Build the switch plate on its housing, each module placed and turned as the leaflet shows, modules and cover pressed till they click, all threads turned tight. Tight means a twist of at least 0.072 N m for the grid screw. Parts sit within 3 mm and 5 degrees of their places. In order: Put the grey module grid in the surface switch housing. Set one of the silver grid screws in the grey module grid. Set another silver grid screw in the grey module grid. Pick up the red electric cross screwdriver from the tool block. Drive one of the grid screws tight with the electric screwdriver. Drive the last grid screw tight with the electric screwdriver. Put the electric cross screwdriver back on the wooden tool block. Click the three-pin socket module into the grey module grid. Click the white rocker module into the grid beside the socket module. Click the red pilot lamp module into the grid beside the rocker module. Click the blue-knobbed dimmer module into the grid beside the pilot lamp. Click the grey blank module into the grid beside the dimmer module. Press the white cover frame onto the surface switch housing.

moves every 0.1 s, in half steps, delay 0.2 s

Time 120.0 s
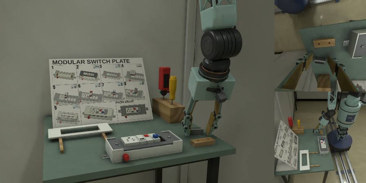C512 R557578464497590543400500493069e553384432

R501500499500500500469
R500500500
hold
hold
hold
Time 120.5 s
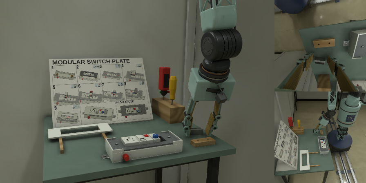C512 R557578464497590543400500492060e552384432

hold
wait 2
R500492500
R500484500499502501500
R500478497492508503500
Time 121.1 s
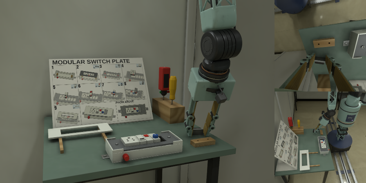C512 R557578464497590543400500493049e553384432

R496478496482514502500
R491476492473516503500
R488478489469518504500
R485480489468518509500
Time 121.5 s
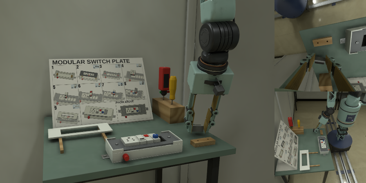C512 R556574464498593536400499499049e558378432

R483482489469518510500
R481482488469516513500
R480480487468516514500
R480480487467518516500
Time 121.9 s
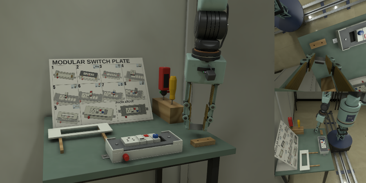C512 R553570461497599517401495513049e568370436

R475476486468518517500
R472478486468520520500
R478482483467520521500
R474480487468520523500
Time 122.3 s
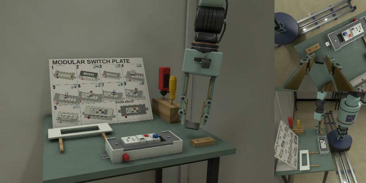C512 R550567457489599497404490528049e577367443

R474482484470518524500
R474484481470520524500
R475484483471520525500
R475486483471520525500
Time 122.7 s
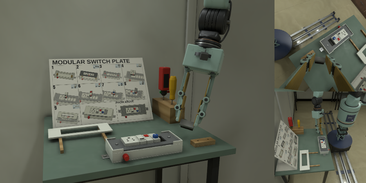C512 R544563454473594480411484544049e584367451

R474486481473520527500
R474486481473522527500
R475488480473522527500
R474490481473522527500
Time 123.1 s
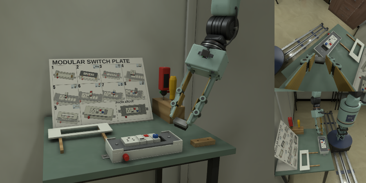C512 R539560450455584469422480559049e588371460

R472492480473522527500
R474494479476522527500
R475496480476524527500
R474500481476524527500
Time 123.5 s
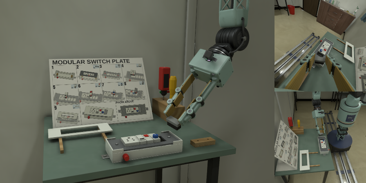C512 R533558445437569465436480574049e590380470

R477506484474522525500
R480514487474522525500
R485518489474522525500
R491520492477522522500
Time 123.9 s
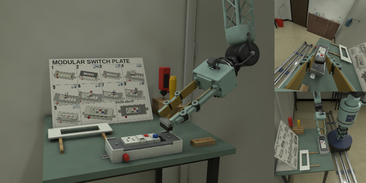C512 R528558441422553466452485586049e586394480

R496520496481518518500
R499516499489510512500
R500510500
hold
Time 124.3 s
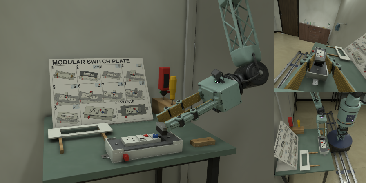C512 R526562440412538471466493594049e582415490

hold
R500502500
hold
R500502500
R497508497
R494514497
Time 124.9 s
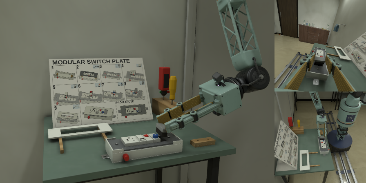C512 R526563440411536471467493594049e582419493

R496518499500502500500
R500516500
R503510500
R503504497500500497500
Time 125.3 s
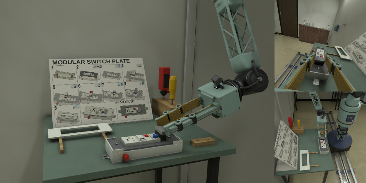C512 R525565440411536471467493594049e580422493

R497502497499500483500
R490502499499500472500
R492504500499500472500
R493508502501500482500
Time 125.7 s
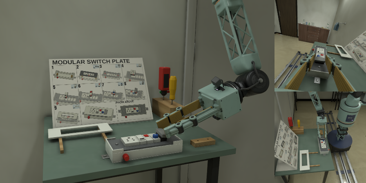C512 R525567440412539472467495594049e579421492

R496508502501502490500
hold
hold
hold
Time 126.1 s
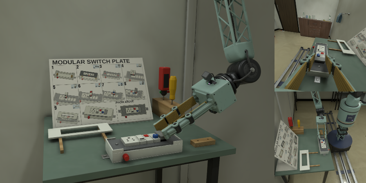C512 R524568440419550471466500594049e577410484

R500506500
R500512500499498501500
R500518500
R500522500
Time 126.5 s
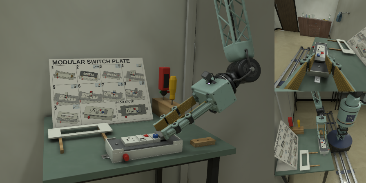C512 R524568440419551471467500594049e577410484

R499518499
hold
R499508499
R500502500
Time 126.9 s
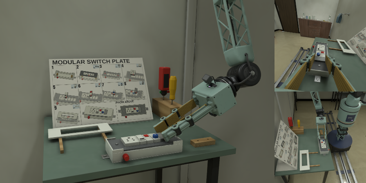C512 R524570440418549470466500594049e577414486

R500500500
hold
hold
R501502499
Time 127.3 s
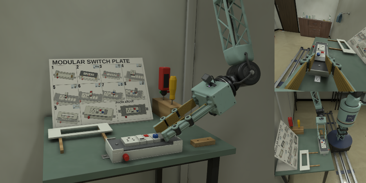C512 R524570440418550471466500594049e577413485

R501504499500500500517
hold
hold
hold
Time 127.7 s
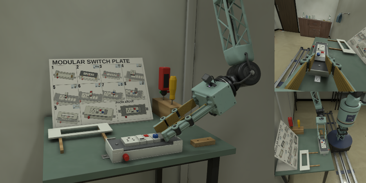C512 R524570440418549471466500594049e577413486

hold
hold
hold
hold
R503488503500502500500
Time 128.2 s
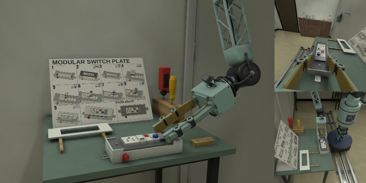C512 R524570440418550471466500594066e577413486

R502476504501502499540
R485460513501500496540
R460454523502500491540
R429460536502498489539
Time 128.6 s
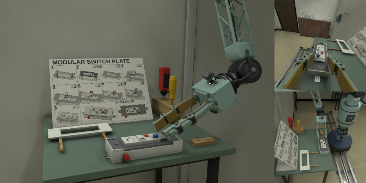C512 R524567440418550472467500594066e578410485

R408474541504498487500
R396488546505498488500
R396494543505500488500
R396500546505502488500
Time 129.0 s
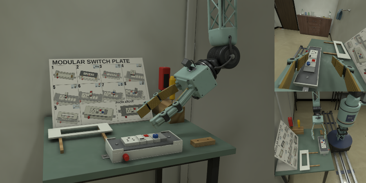C512 R508560448423557470465502594108e576395473

R394502544507502490500
R397506544508502491500
R397510544508504491500
R396514543508504491500
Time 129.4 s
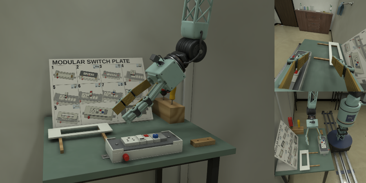C512 R486560457429563470463502593108e569392463

R396516540508504491500
R398520540510506492500
R408524535508506494500
R430528526507506495500
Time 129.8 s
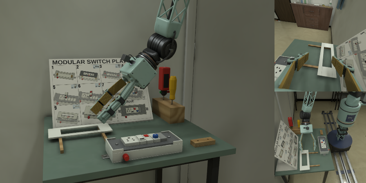C512 R465563466434570472463502593108e560396458

R457526515506504497500
R478520504
R492512500
hold
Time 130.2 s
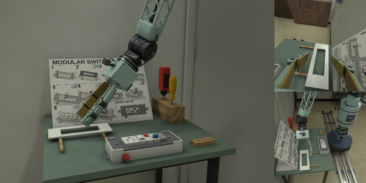C512 R452568471437574475464501593108e553404455

hold
hold
R496514499
R493524496
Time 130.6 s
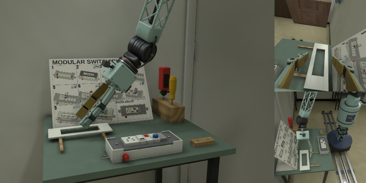C512 R451569471436573476465500594108e552405455

R490530496
R490526496
R491520498
R494516497
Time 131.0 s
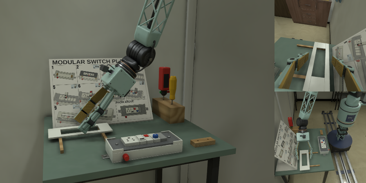C512 R450574470436573476465500594108e550408455

hold
hold
R500500500
R500500500500500500472
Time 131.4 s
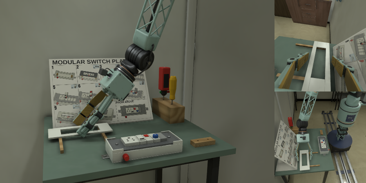C512 R449577470436573476465500594108e548411456

hold
R500500500
hold
hold
hold
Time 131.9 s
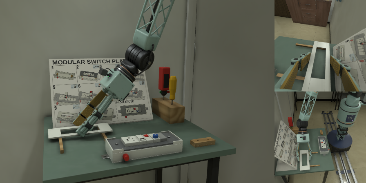C512 R449577470436573476465500594091e548411456

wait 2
R500490500
R504478496501500501500
R526464483503502503500
R551458468
R574458454501500501500
